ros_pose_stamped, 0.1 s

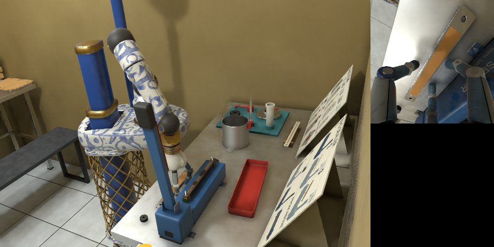R 241 -380 817, 1 0 -100, 95 -32 1, 60, tips 0 -38 146, 33 19 147, -33 19 147. Base. Camera 476 -1286 1533, -17 88 -45, 98 15 -10
pose: {position: {x: 0.2407, y: -0.3802, z: 0.8165}, orientation: {x: 0.813, y: 0.582, z: 0.001, w: 0.003}}
gripper: {position: 0.0603}
thumb: {thumb_x: 0.0000, thumb_y: -0.0383, thumb_z: 0.1464}
index: {index_x: 0.0331, index_y: 0.0191, index_z: 0.1468}
middle: {middle_x: -0.0329, middle_y: 0.0190, middle_z: 0.1468}
base: {forward: 0.0000, left: 0.0000, turn_left: 0.000}

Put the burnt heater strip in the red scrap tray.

pose: {position: {x: 0.2416, y: -0.3787, z: 0.8476}, orientation: {x: 0.813, y: 0.581, z: 0.001, w: 0.015}}
gripper: {position: 0.0558}
thumb: {thumb_x: 0.0000, thumb_y: -0.0358, thumb_z: 0.1464}
index: {index_x: 0.0296, index_y: 0.0171, index_z: 0.1463}
middle: {middle_x: -0.0299, middle_y: 0.0170, middle_z: 0.1463}
base: {forward: -0.0001, left: 0.0000, turn_left: 0.000}
